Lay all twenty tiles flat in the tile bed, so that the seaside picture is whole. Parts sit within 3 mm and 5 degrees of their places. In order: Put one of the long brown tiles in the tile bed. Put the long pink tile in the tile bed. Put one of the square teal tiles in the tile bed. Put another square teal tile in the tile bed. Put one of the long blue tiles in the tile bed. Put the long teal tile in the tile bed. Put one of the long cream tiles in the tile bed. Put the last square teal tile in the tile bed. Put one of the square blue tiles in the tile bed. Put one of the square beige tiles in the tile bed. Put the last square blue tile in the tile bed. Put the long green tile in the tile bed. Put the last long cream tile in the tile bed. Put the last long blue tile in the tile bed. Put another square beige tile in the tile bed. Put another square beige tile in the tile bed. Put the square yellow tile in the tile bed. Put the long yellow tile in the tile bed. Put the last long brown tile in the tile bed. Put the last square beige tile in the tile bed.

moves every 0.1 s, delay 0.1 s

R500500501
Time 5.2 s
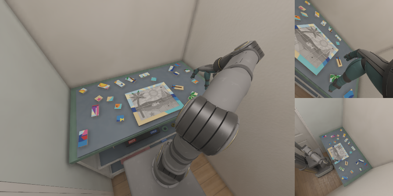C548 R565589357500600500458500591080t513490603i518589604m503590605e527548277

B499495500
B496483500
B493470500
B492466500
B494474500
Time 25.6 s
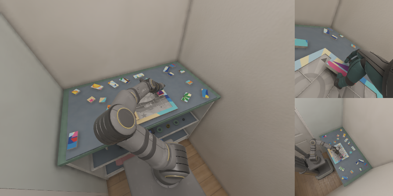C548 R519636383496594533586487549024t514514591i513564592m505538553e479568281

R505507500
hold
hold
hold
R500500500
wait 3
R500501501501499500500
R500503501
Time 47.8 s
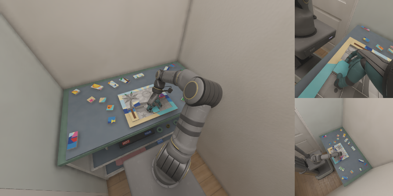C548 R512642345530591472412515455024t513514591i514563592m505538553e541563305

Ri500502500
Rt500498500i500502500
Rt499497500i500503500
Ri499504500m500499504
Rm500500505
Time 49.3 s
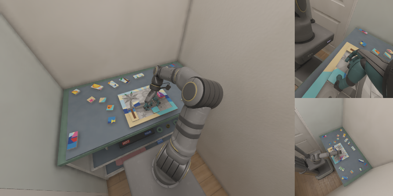C548 R508635344530591472412515455030t512510591i513569592m505537562e538560302

R434499473500502500500
R432500472500502500500
R431500472500502501500
R431500471500502501500
R431500471500502501500
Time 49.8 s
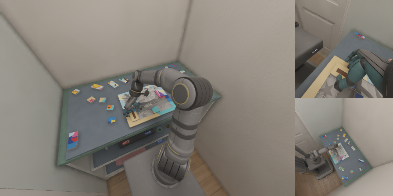C548 R477634331530591472411516458030t512510591i513569592m505537562e530557300

R431500471500502501500
R431500472500502501500
R431500472500503501500
R431500472
R431500472500503501500
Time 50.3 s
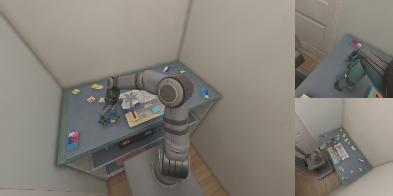C548 R448634318529591471410516460030t512510591i513569592m505537562e520559305

R431500472
R431500472500502501500
R431501472500502501500
R433504473
R439508475501502501500
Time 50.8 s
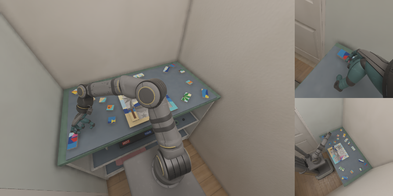C548 R418634305528591470409515463030t512510591i513569592m505537562e503567310

R454511482501502501500
R471513489
R486513496
R495511499
hold
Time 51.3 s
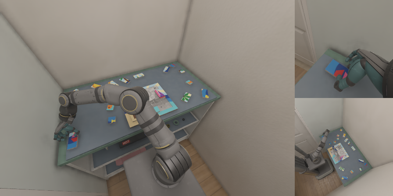C548 R402639298527592470408515464030t512510591i513569592m505537562e488575309

R501503501
hold
hold
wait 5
R502499501
hold
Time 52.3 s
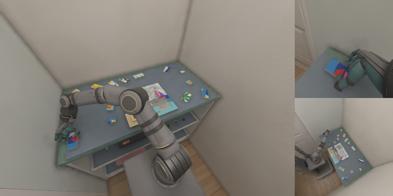C548 R402640298526592470408515464030t512510591i513569592m505537562e488576310

hold
hold
R501501500
R501504500
R502510500
R502514500
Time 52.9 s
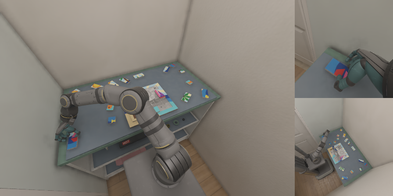C548 R402641298526592470408515464030t512510591i513569592m505537562e488576310

R502513500
R501508500
R501504501
R501501501
hold
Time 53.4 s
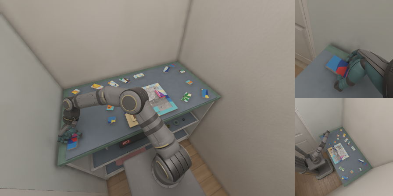C548 R403645298526592470408515464030t512510591i513569592m505537562e488577311

hold
Rt500501500i500497500
Rt501507499i500495500
Rt502509499i501495500
Rt501505500i501495500
Rt500498500i500499500
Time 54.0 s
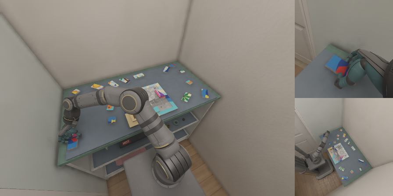C548 R403646298526592470408515464024t513515591i513565592m505537562e488577311

Rt499501499i500496498
Rt500505499i501493498m500500497
Rt500507498i501492497
R501498500i501493498
R501492500t501509498i501492498m500500497
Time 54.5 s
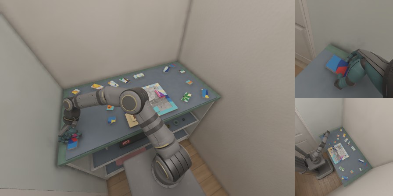C548 R403646298526592470408515464024t513514591i513564591m505537559e488577311

R501483501
R506471504m500500497
R513465508
R531471518499499500500m500500498
R548483528e538482507
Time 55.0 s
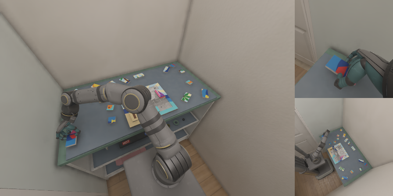C548 R405636300526592470408515465024t513514591i513564591m505537556e490574309

R562494537499498500500m500500498
R569499541
R571500542500498499500
R572500542500498499500
R572500542
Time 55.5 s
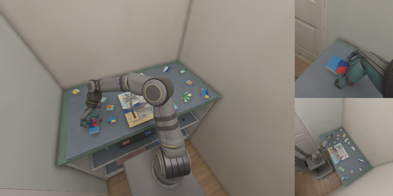C548 R431634316527592470408514463024t513514591i513564591m505537554e508566311

R573500543499498500500
R572499543499498500500
R572499543500497500500
R572500542500497499500
R573500542
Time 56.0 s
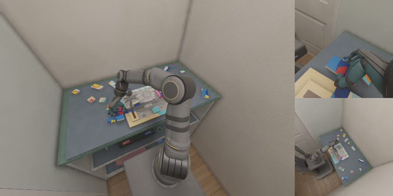C548 R462634334527592471409514460024t513514591i513564591m505537554e524562309

R573501543499498499500
R573500543500498499500
R572501543
R571501542500498499500
R569504541
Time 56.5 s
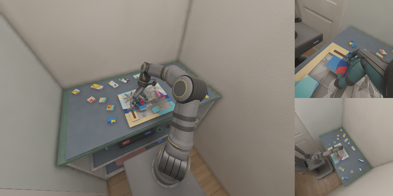C548 R493634352528592471410514458024t513514591i513564591m505537554e533565311

R564506538500498499500
R549509529
R532511519
R516510509500499499500
R506508504500499500500
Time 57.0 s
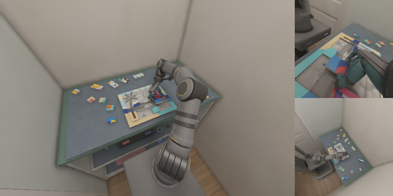C548 R514636365529591471411514456024t513514591i513564591m505537554e540574318

R501505501
R500503501
hold
hold
hold
hold
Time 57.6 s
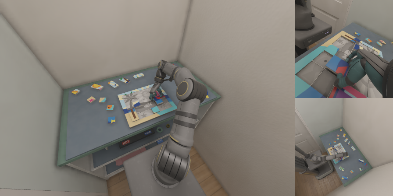C548 R515639366529591472412514456024t513514591i513564591m505537554e540575319

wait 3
R499500500
hold
hold
R500501500
R500502500
R500505500501500500500
R499506500
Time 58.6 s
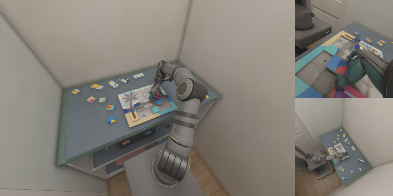C548 R515640366529591472412514456024t513514591i513564591m505537554e540575319

R500506500
R500504500
R500502500
hold
hold
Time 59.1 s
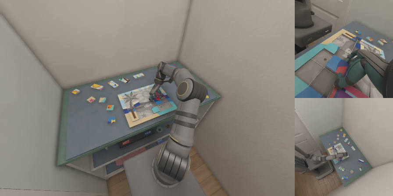C548 R515642366529592472412515456024t513514591i513564591m505537554e540576320

hold
Rt500504499i500496500
Rt500501500i500499500
Rt500499500i500501500
R500500500t500498500i500502500
Rt499497500i500503500
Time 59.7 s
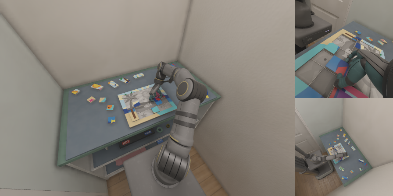C548 R515642366529592472412515456025t513513591i513565592m505537554e540576320

Ri500504499m500500501
Rt499498500m500499505
Rt500499500i500501500m500500505
R500497500m500500505
R500491500m500500504
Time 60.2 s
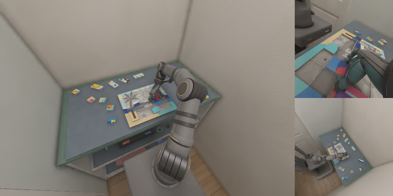C548 R515642366529592472412515456030t512510591i513568591m505537558e540576320

R498484503501501501500m500500503
R495477507503502502500m500500502
R488477519507506505500
R477484535513511508500m500500501e499505505
R467492549519516510500e498509509
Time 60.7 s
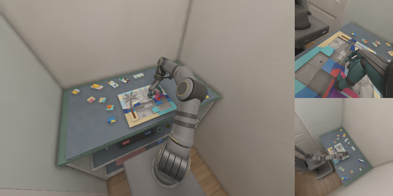C548 R513635368526593475410514458029t512510591i513568591m505536562e540574319

R460498558523519511500
R457499562526521510500
R456499564528522509500
R455500564529522507500
R455500564530523505500
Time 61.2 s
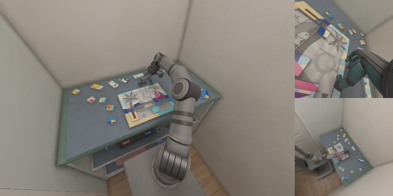C548 R494634395508600506401509492029t512510591i513568591m505536562e537578322

R454501564530523503500
R454501564531523501500
R457501559528522499500
R462501551524519498500
R472499536518514498500
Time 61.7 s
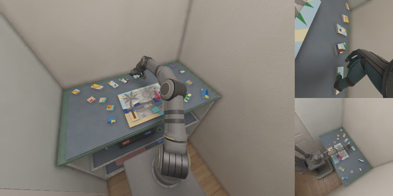C548 R475634423514590542404502527029t512510591i513568591m505536562e525580326

R484499521511508498500
R493499509506503499500
hold
hold
hold
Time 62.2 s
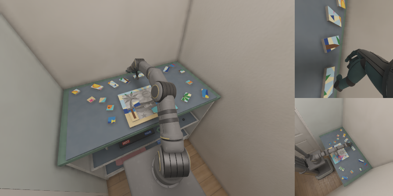C548 R470634431520583552407500536029t512510591i513568591m505536562e516584327

hold
B500498500
B500490500
B500478500
B500465500
B500454501
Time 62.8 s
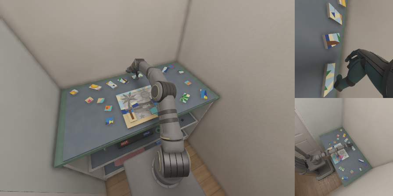C548 R474635437521583552407500537029t512510591i513568591m505536562e517585332

B499446501
B499439501
B499433501
B500429501
B500429501
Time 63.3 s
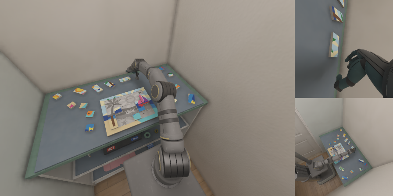C548 R474631436520583552407500536029t512510591i513568591m505536562e517581332

B500431501
B500435501
B499440501
B499447500
B499457500
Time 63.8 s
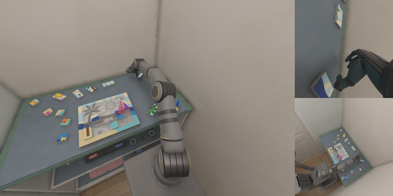C548 R474630437520583552407500537029t512510591i513568591m505536562e517580332

B500468500
B500480501
hold
hold
hold
